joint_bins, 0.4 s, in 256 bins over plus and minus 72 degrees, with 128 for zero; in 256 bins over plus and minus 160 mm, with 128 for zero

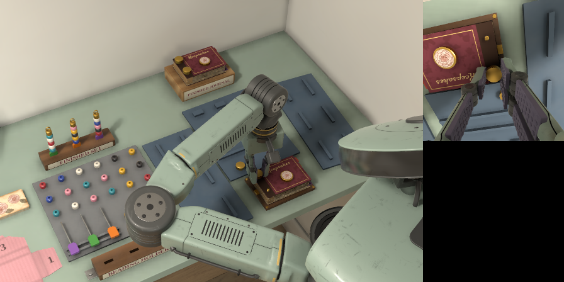R joints -31 94 78 125 80 98 118, 555 -203 57, 0 0 -100, 54 84 0, 20. Torso joints 617. Base. Camera -27 693 1328, 42 -52 -74, -76 -64 2

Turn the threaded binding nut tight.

129 124 126 128 130 132 195 30 128 128 128 128
